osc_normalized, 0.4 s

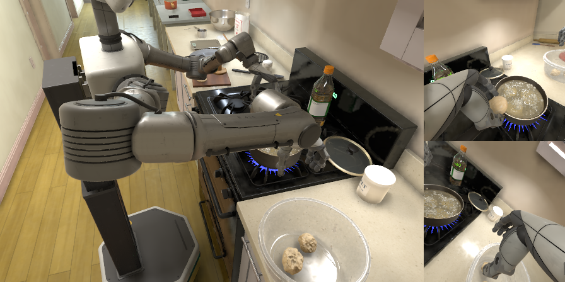R 408 -513 1190, 0 0 -100, 100 -6 0, 77, tips 11 4 134, 25 98 136, 6 98 135, -11 98 131. L 543 -145 1148, -25 -35 -90, -83 56 1, 42, tips 14 -21 134, 24 -79 135, 6 -80 135, -11 -74 132. Base. Camera -5 -901 1701, 31 71 -63, 91 -40 0

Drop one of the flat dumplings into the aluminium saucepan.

[-0.001, -0.002, 0.000, 0.000, 0.000, 0.000, -0.48, 0.000, 0.000, 0.000, 0.000, 0.000, 0.000, 0.000, 0.000, 0.000, 0.000, 0.000, 0.000, -0.113, -0.646, -0.171, 0.322, -0.230, -0.068, 0.23, 0.000, 0.000, 0.000, 0.000, 0.000, 0.000, 0.000, 0.000, 0.000, 0.000, 0.000, 0.000, 0.000, 0.000, 0.000]
